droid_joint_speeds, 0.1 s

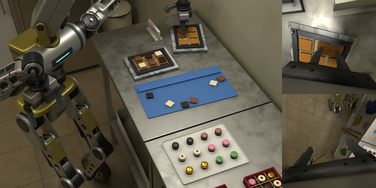R joints 149 60 -110 105 127 -113 48, 329 -289 315, 0 0 -100, 0 100 0, 110. L joints 54 101 -64 68 100 -83 7, 260 682 53, 0 -1 -100, -62 79 -1, 44. Torso joints 398. Base. Camera 1203 -876 1329, -45 57 -69, 81 59 -4

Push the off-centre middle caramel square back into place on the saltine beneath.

[0.00, -0.01, 0.00, 0.00, 0.00, 0.00, 0.00, 0.00, -0.03, -0.04, -0.07, -0.08, 0.03, 0.08, -0.06, 0.60, 0.000, 0.000, 0.000, 0.00]
